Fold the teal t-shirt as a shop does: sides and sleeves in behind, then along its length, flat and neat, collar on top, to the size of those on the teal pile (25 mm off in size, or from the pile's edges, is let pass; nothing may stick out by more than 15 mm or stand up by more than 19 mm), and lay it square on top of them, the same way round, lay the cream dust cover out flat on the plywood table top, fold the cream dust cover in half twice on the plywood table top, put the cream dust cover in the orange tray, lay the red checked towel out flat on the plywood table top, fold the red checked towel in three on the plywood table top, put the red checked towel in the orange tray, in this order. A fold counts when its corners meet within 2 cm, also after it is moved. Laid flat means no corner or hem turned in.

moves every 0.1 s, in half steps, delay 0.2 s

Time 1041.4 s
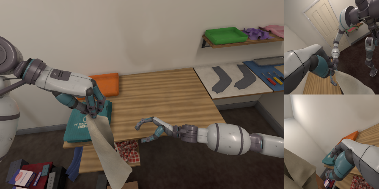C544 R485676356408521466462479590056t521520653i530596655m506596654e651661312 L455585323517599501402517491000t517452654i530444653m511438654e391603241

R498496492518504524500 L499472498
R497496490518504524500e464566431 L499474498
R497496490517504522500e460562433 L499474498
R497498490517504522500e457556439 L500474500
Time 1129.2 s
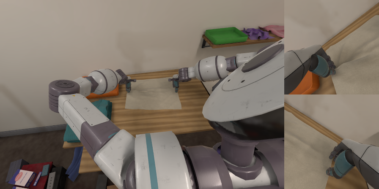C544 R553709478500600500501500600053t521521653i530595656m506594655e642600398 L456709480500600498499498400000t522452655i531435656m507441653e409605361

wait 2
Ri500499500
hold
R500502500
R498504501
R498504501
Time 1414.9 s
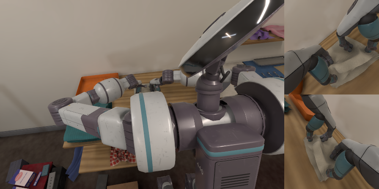C544 R511715473500600500444500583044t522526653i530591655m506591654e640646428 L476715473499600500489500401046t521475653i530408655m506409654e391638368

Li500501500
Rt500497501 Lt500501500
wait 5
Rt501497500 L500504500500500500500i500502500
L499504498502500499500
L499506498
hold
Lt499501500
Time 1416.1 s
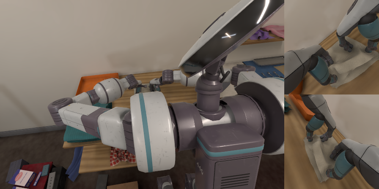C544 R510714473500600500444500583046t521524653i530591655m506591654e639646428 L476715473500600501489501401046t521475653i530409655m506409654e390639368

hold
Lt499502500i500500499
hold
Lt500502500
hold
Rt500499500 Li500499501m500500501
L499504498500502500500t500507501i500495501m500495501
L498506497500506500500t500511501i500492501m500491501
L495506496500510500500t500515500i500488500m500487500
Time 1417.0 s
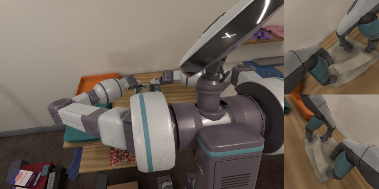C544 R511714473500600500444500583046t522524653i530591655m506591654e639646428 L476715472500600500489500401046t521475653i530409654m506409654e390638368

L493506495500512500500t500514500i500489500m500488500
L493506495500512500500t500512499i500492499m500491499
L494506494500510500500m500494500
L494506494500510500500m500497500
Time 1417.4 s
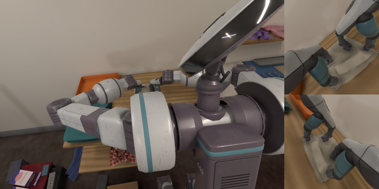C544 R511715473500600500444500583046t522524653i530591655m506591654e639646428 L476715472500600501482501402069t522486653i530397655m506397654e389637366

L494504494500512500500t500494500i500503500m500500501
L495506496500510500500t500482499i500511500m500505500
L496506497t501471497i500518499m500509499
Lt501472496i500517499m500511499
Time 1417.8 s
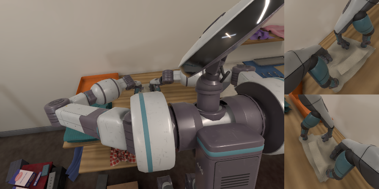C544 R511714473500600500444500583046t521524653i530591655m506591654e639646428 L475715471499600501475501403071t522486653i530396654m506394654e388636365

Lt501484498i500512499m500509500
Rt500499500 Lt500498500i500506500m500507500
Lt499505502i500502500m500505500
Lt499506502m500504501
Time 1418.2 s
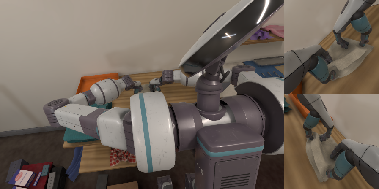C544 R511715473500600500444500583046t521524653i530591655m506591654e639646428 L475715470500600501474501403028t523458650i530413653m506406653e388636365

Rt500500501 Lt499505502i500500501
Lt499504501
hold
Lm500502500
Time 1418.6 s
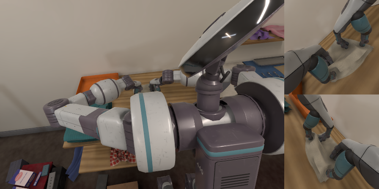C544 R511714473500600500444500583045t521525654i530591655m506591654e639646428 L475715470500600501474501403033t522465652i530414654m506410654e388636365

Lt500502501m500501500
Rt500499500 Lt500502501i500499500
hold
Rt500499499 Lt500503500
Lt500509501i500494501m500495501
Lt500517501i500488501m500490501
Lt500519500i500485500m500488500
Lt500517500i500487500m500489500
Lt499513500i500490500m500492500
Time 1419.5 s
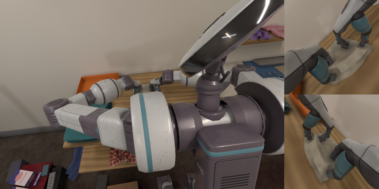C544 R511715473500600500444500583046t521525653i530591655m506591654e639646428 L475715470500600501474501403049t522475653i530407655m506405655e388636365

Lt499509500i500494500m500494500
Lt499507500
Rt500499501 Lt499505500
L498504501t500502500i500497499m500497500
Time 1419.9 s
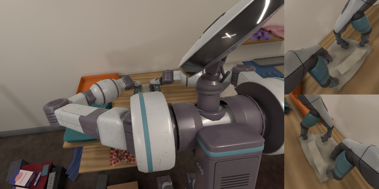C544 R511715473500600500444500583046t521525653i530591655m506591654e640646428 L475715470499600501474501403073t522488653i530395655m506396654e388636365

L497502499t500492500i500504500m500501500
Lt501482499i500510500m500505500
L498502501t501474497i500516499m500509499
Lt501478497i500514499m500509499
Lt500490499m500508500
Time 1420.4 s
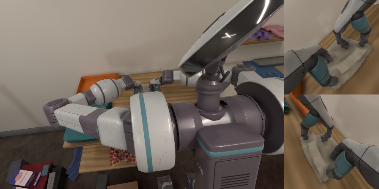C544 R510714473500600500444500583046t521525654i530591655m506591654e639646428 L475715470499600501474501403052t522473652i530403654m506400654e388636365

Lt500500501m500506500
Lt499504502m500504501
Lm500503500
Lt499503501i500500501m500502501
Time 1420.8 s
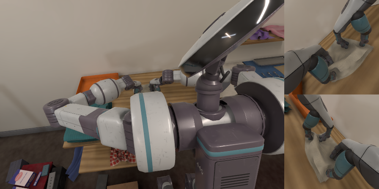C544 R510714473500600499444500583046t521525654i530591655m506591654e639646428 L475715470499600501474501403035t522465652i530411653m506409654e388636365

Lm500502501
L500504500t500502500
Rt500499500 Lm500502500
L500504500
Lt500501501
hold
Lt500501500
Lt500501500
L500500500m500501500
L500498500t500502500i500501500
L498494501t500503500m500502500
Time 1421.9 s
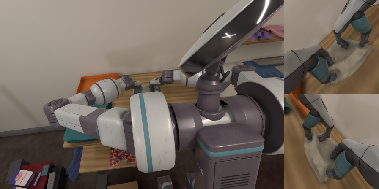C544 R511714473500600499444500583046t521525653i530591655m506591654e639646428 L475715470499600501474501403037t522468653i530412654m506411654e388636365

Rt500499499 L498488501m500501500
L500482500
L502478499
L500476500500502500500
